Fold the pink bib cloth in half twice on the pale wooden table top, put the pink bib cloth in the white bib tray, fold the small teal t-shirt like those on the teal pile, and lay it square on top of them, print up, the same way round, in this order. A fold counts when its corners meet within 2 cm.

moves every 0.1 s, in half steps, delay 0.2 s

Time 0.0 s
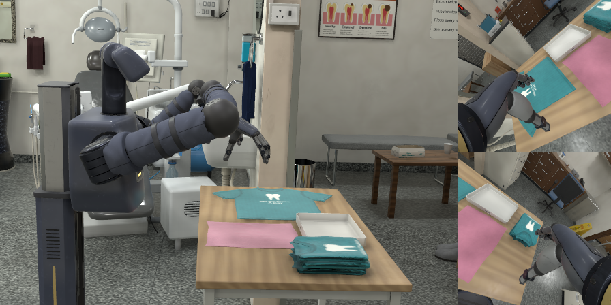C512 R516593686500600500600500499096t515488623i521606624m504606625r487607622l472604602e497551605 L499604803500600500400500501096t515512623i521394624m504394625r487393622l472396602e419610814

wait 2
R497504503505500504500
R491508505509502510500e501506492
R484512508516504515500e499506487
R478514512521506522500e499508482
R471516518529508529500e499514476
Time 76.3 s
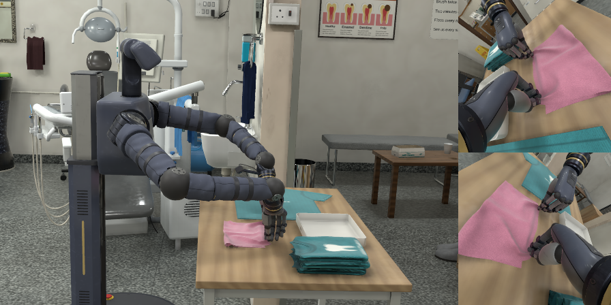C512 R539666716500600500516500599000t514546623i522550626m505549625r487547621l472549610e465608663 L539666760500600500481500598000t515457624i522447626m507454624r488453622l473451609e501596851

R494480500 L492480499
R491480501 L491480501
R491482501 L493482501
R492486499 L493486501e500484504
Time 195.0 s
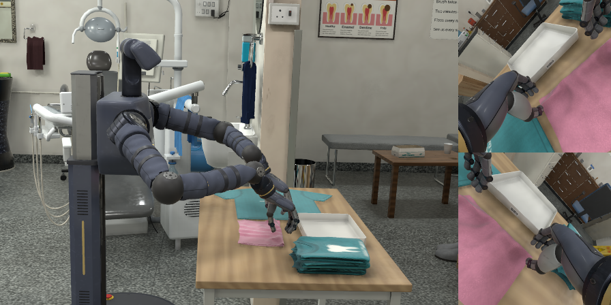C512 R549659715500600501598500517032t515524624i521570625m504570626r487571622l472573609e461613662 L550659767499600500401499516031t515476624i521430625m504430626r488430621l472428609e500604847

R500500500500502500500 L500500500500498500500
hold
L498500499
hold
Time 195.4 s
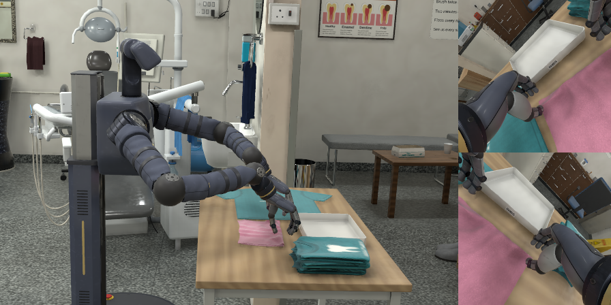C512 R550659715500600500599500513032t515524624i521570625m504570626r487571622l472573609e461613662 L551660766500600500401500511031t515476624i521430625m504430626r488430621l472428609e500604846

hold
R499504502 L500502500
R497506501 L498506499499500497500
R497512501501500498500 L497510501
R497514501 L497512501
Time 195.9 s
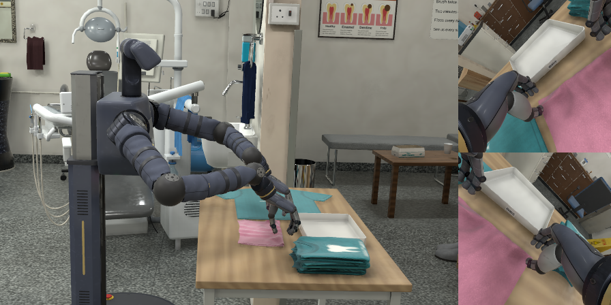C512 R550660715500600500599500513032t515524624i521570625m504570626r487571622l472573609e461613662 L551661766500600500401500512031t515476624i521430625m504430626r488430621l472428609e500604846

R496518500499500497500e495498496 L497516501499500497500
R496520500e494502498 L496518498500500496500
R498520499502500496500e494506500 L497518501
R500520500 L498518499
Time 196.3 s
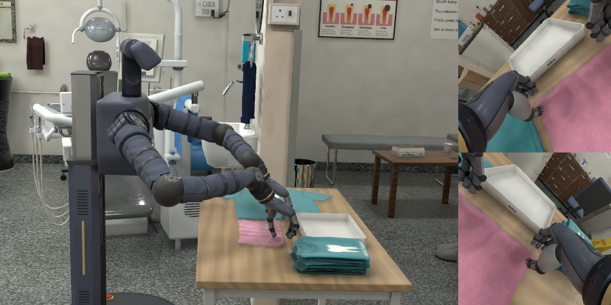C512 R549664715502600500599498513032t515524624i521570625m504570626r487571622l472573609e460614662 L550664766503600500401503512031t515476624i521430625m504430626r488430621l472428609e499606846

R500518500 L500518500
R499516502 L500516500
R499512502 L499510502
R500508500 L500506500
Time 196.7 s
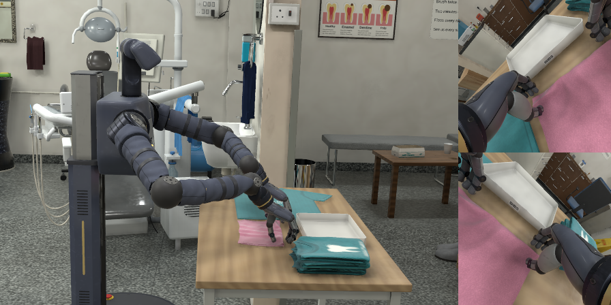C512 R549668715503600501599497513032t515524624i521570625m504570626r487571622l472573609e459615662 L550668766503600500401503511031t515476624i521430625m504430626r488430621l472428609e499608846

L500504500
L500504500501500498500
hold
L500504500500500500500t500500501
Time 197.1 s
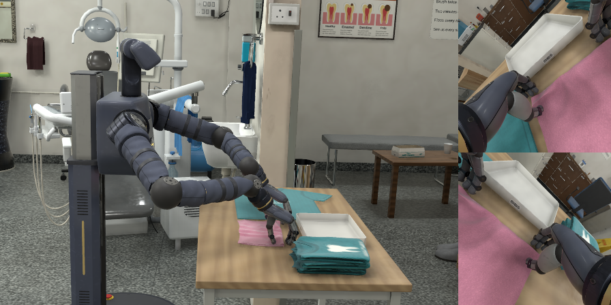C512 R549669715503600501599496513031t515524624i521570625m504570626r487571622l472573609e459616662 L550668766503600500401503511031t515476624i521430625m504430626r488430621l472428609e498609846

Rt500500501
hold
Rt500503500i500497500m500495499r500496500l500496500 Lt501496500i500503500m500505499r500503500l500504500
Rt500505500m500494500r500495500l500495500 Lt501494500m500506500r500504500l500505500
Rt500506500i500496501r500495500l500495500 Li500503501r500504500l500505500
Ri500496500m500495500r500495500l500495500 Lt500494499i500503500m500505500r500504500l500505500
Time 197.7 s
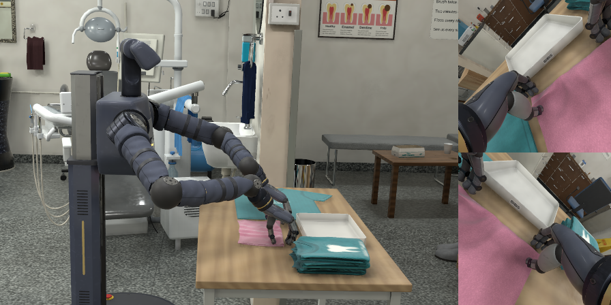C512 R549668715503600501599497513029t515525625i521569625m504568625r487569622l472571609e459616662 L550668766503600500401503511028t514475625i521431625m504432625r488431621l472429609e498609846

Rt500505500i500495500m500494500r500495500l500495500 Lt500495500i500504500m500506500r500504500l500505500
Rt500505500i500494500r500495500l500495500 Lt500495500i500506500r500504500l500506500
Rt500506500m500495500r500495500l500495500 Lm500505500r500504500l500506500
Rt500506500i500495500m500494500r500495500l500496500 Lt500495500i500505500m500506500r500504500l500506500
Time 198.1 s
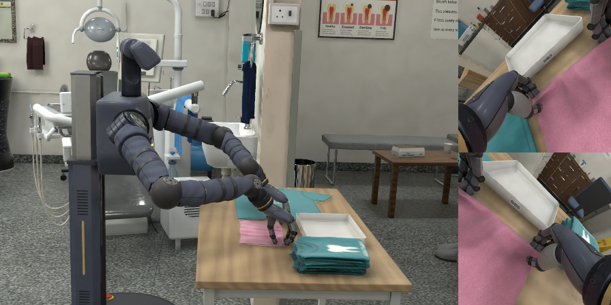C512 R549668715503600501599497513017t515530625i521564625m504561626r487562622l472564609e459616662 L550668766503600500401503512017t515469625i521436625m504439626r488437621l472436609e498609846

Rt500506500i500494500m500494500r500495500l500495500 Lt500494500i500506500m499506500r500504500l500506500
Rt500507499i500494499m500494499r500494500l500495500 Lt500494500i500506500m500506500r500504500l500506500
Rt500508499i500494500m500492499r500494500l500495500 Lt501494500i500506500m500506500r500504500l500506500
Rt500507499i500494499m500494499r500494500l500495500 Lt501492499i500507499m500507499r500504500l500506500
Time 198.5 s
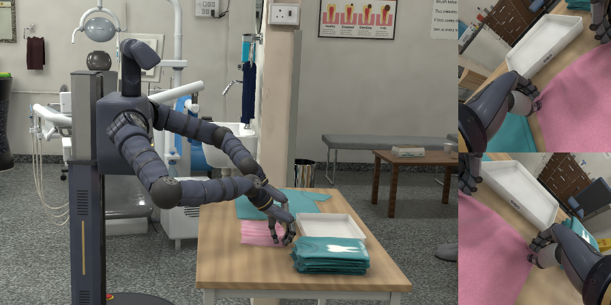C512 R549668715503600501599497513006t515535625i521558626m504555626r487556622l472559609e459616662 L550668766503600500401503512006t514465625i521441626m504446626r488441621l472443609e498609846

Rt500507500i500494500m500494500r500494500l500495500 Lt501497499i500508499r500504500l500505500
Rt500503499i499493499m500495499l500495500 Li500508498r500504500
Ri499493498l501496500 Li500508498r500504500
Rt501514495i499493497m500495497 Lt501481494i499508497m501506497r500506500
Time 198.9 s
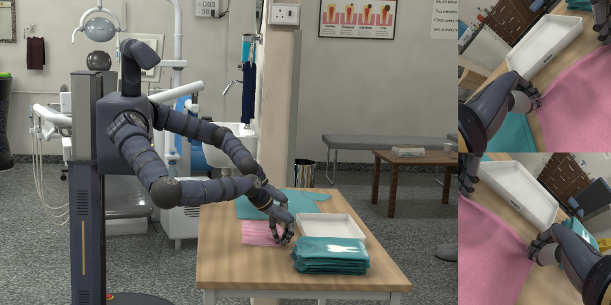C512 R549668715504600501599496513000t515537626i522554627m504550627r487549622l472552609e459616662 L550668766503600500401503511001t515464626i522447626m503449627r488446621l472450610e498609846

Rt503528489i499487494m501492495 Lt503468487i498514494m501509495
Rt505540481i498481491m501489494r500499500 Lt505458479i497520490m502512493
R498504499t505540479i497479490m501488493 Li497520490
Li497521490
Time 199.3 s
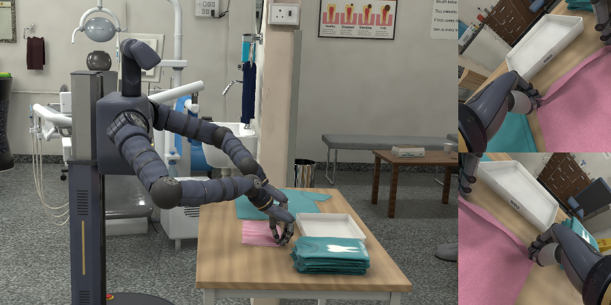C512 R549668715504600501599496513000t515539625i522551626m504549626r487548622l473549609e459616662 L550668766503600500401503511000t516462625i522448626m503450626r488452622l472451609e498609846

Ri497479490 Li497522489
hold
Li498523489m503511494
hold
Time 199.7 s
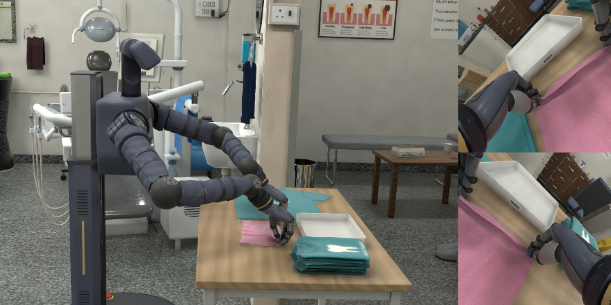C512 R549668715504600501599496513000t516542625i522551626m507549626r487547622l473549609e459616662 L550668766504600499401504512000t515460625i521447626m502452626r488453621l472451609e498609846

hold
hold
hold
hold
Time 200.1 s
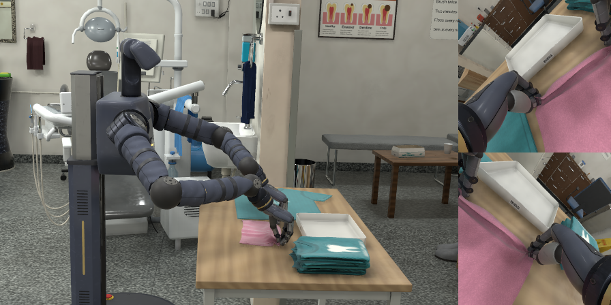C512 R549668715504600501599496513000t516542625i522551626m507549626r487547622l473549609e459616662 L550668766504600499401504512000t516459625i522446626m506451626r488453621l472451609e498609846

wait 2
R500502500 L501502503
R500500500 L499498502
R500494500 L500494500
R500488500 L500488500
R502484501 L500484500
R502480501 L500482500
R500482500 L500482500
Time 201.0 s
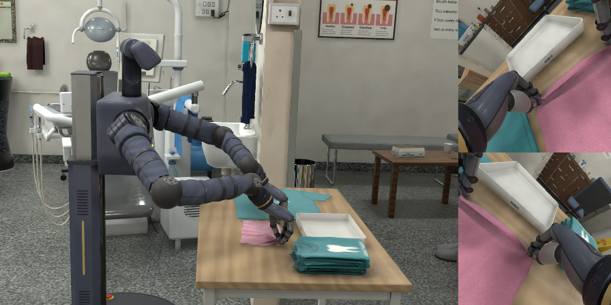C512 R549667715503600501599497513000t516542625i522551626m507549626r487547622l473549609e460615662 L550667766503600500401503511000t516459625i522446627m506451626r488453621l472451609e499608846

R500486500 L500486500
R501490498 L502490501
R501492498 L502492501
R500494500
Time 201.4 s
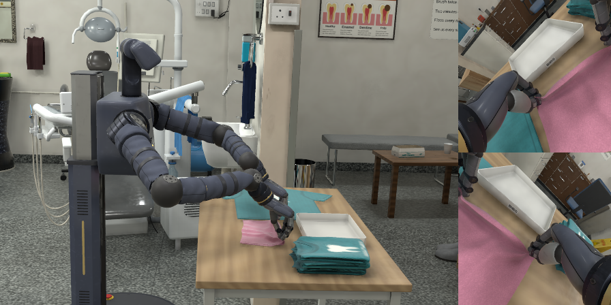C512 R549663715503600501599497513000t515545624i522551626m506546624r487547622l473549609e460614662 L550663766503600500401503512000t516459625i522446627m506451626r488453621l472451609e499606846

Rt505534481
hold
hold
hold
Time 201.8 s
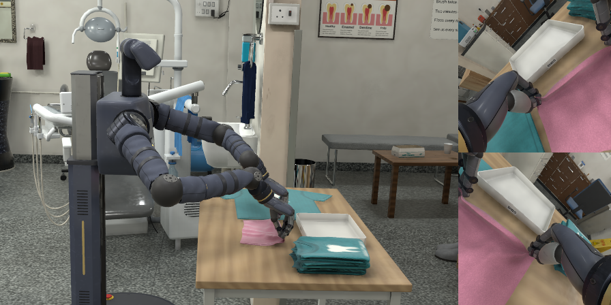C512 R549662715503600501599497513000t515545624i522552626m506546624r487547622l473549609e460614662 L550662766503600500401503511000t516459625i522446627m506451626r488453621l472451609e499606846

R498496499 L497496501
R498490499 L496490500e503488503
R496482500 L496484500
R496478500 L496480500
R496472500 L496476500
R496470500 L496472500
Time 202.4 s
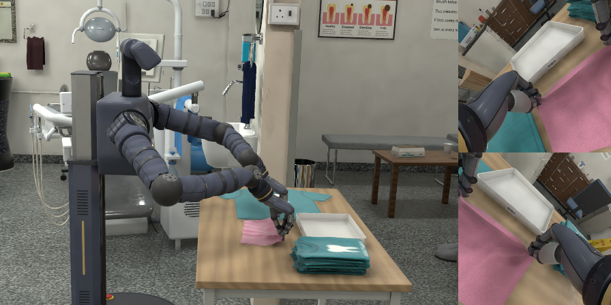C512 R549659715503600501599496513000t515545624i522552626m506546624r487547622l473549609e460612661 L549660766503600500401503511000t516459625i522446627m506451626r488453621l472451609e500604847

R496468500 L496470500
R496468500 L497470501
R498468499 L499470502
R498468499 L498472499
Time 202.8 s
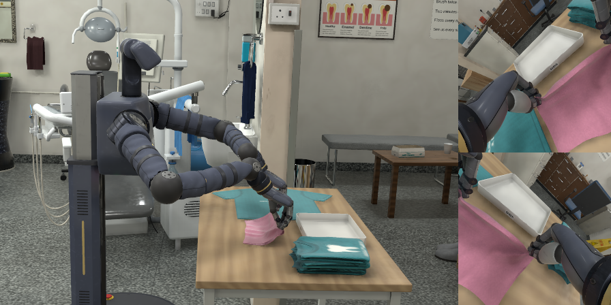C512 R548653715504600501599496513000t515545624i522552626m506546624r487547622l473549609e460610660 L548654766504600500401504511000t516459625i522446627m506451626r488453621l472451609e500601848

R500468500 L498470499
R500468500 L500470500
R500468500 L502470501
R502468501 L502470501e503476503
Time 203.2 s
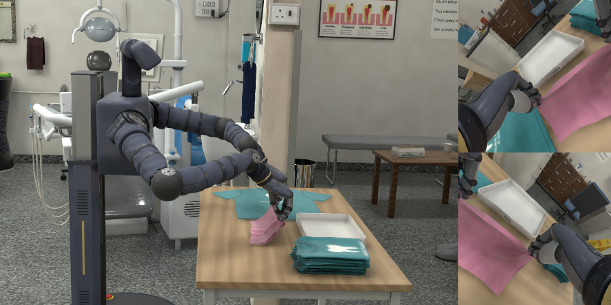C512 R548646715503600501599496513000t515545624i522552626m506546624r487547622l473549609e460608660 L548647766503600500401504511000t516459625i522446627m506451626r488453621l472451609e501598848

R502468501 L502470501
R502468501 L502470501
R502468501 L503470499
R502468501 L503470499
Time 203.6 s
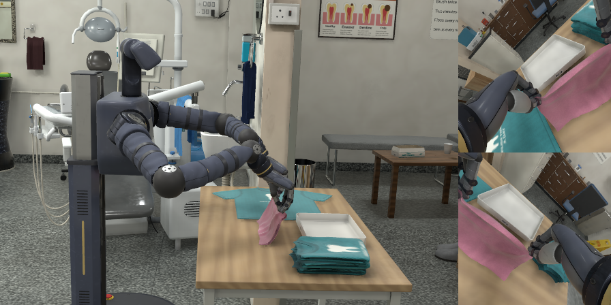C512 R548639715504600501599496513000t515545624i522552626m506546624r487547622l473549609e462606660 L549641766503600500401503511000t516459625i522446627m506451626r488453621l472451609e502594848

R504470500 L504474502
R504476500 L504478502
R503482499 L502482501
R502488501 L503488499
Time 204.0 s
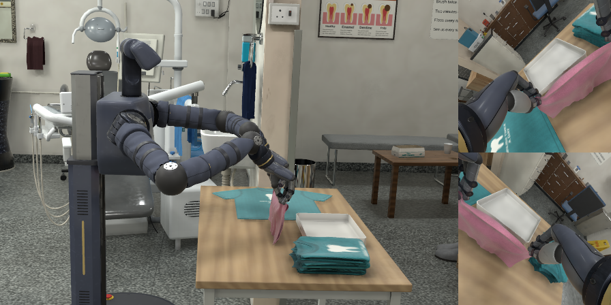C512 R549632715503600501599496513000t515545624i522552626m506546624r487547622l473549609e464604660 L549635766503600500401503512000t516459625i522446627m506451626r488453621l472451609e502591848

R502494501 L502494501
hold
hold
hold
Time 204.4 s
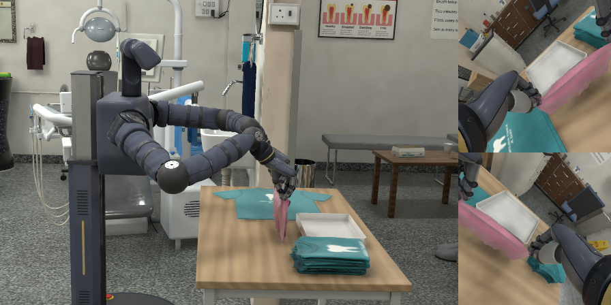C512 R549630715503600501599497513000t515545624i522552626m506546624r487547622l473549609e464604661 L550632766503600500401503511000t516459625i522446627m506451626r488453621l472451609e502590848

hold
hold
L500500500
hold
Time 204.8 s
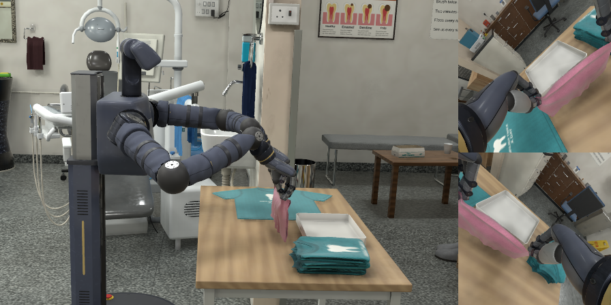C512 R549630715503600501599497513000t515545624i522552626m506546624r487547622l473549609e464604661 L550632766503600500401503511000t516459625i522446627m506451626r488453621l472451609e502590848

hold
hold
hold
hold
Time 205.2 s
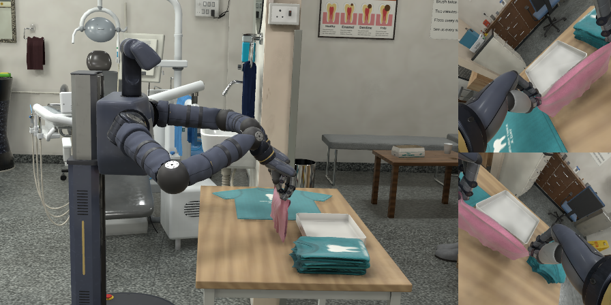C512 R549630715503600501599497513000t515545624i522552626m506546624r487547622l473549609e464604661 L550632766503600500401503511000t516459625i522446627m506451626r488453621l472451609e502590848

hold
hold
hold
hold
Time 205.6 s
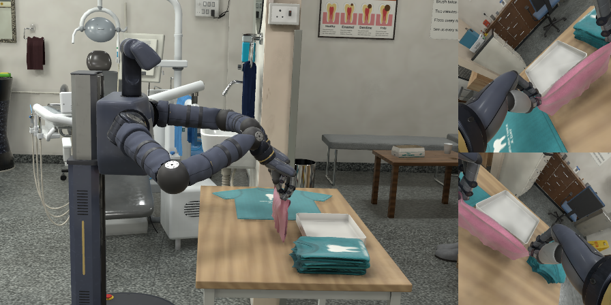C512 R549630715503600501599497513000t515545624i522552626m506546624r487547622l473549609e464604660 L550632766503600500401503511000t516459625i522446627m506451626r488453621l472451609e502590848

hold
R496504500499500497500 L497504501
R491508501 L494508500499500497500
R487514501501500498500 L489514500
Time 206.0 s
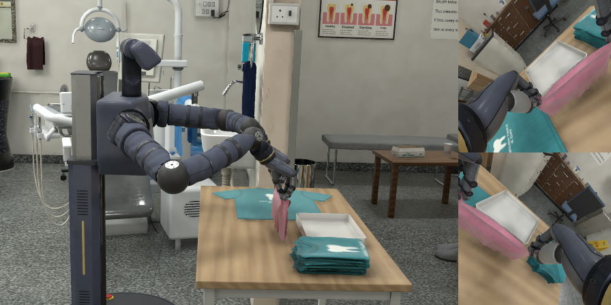C512 R549630715504600501599496513000t515545624i522552626m506546624r487547622l473549609e464604660 L550632766503600500401503511000t516459625i522446627m506451626r488453621l472451609e502590848

R483518500502500496500e479498487 L487520501500500496500
R478522500500500494500e473496482 L485524500500500494500
R474526500500500494500 L480524501500500496500
R472526499502500494500 L478524502500500496500
